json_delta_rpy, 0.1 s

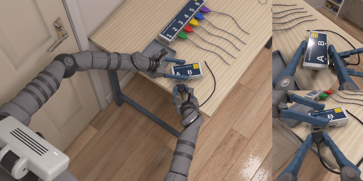R 735 -3 23, 57 66 -50, 75 -66 -1, 29. L 812 48 46, 65 -57 -50, -66 -75 0, 69. Camera 56 -461 1588, 31 35 -89, 66 -74 -6

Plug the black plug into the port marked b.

{"right": {"position": {"x": 4.8, "y": -3.7, "z": -0.1}, "grip": 0.16}, "left": {"grip": 0.48}}
